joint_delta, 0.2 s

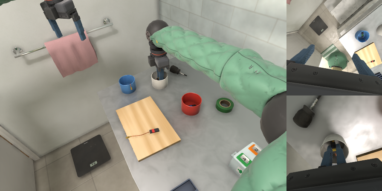R joints 99 21 -102 73 -79 84 -77, 936 -33 45, 0 0 -100, -78 -62 0, 12. L joints 116 46 -100 91 -72 98 -135, 825 284 270, 0 0 -100, 0 -100 0, 110. Torso joints 557. Camera 375 -254 542, 61 35 -71, 40 -91 -12

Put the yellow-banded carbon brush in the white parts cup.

R490501497501494489502488 L500501500501500500500500
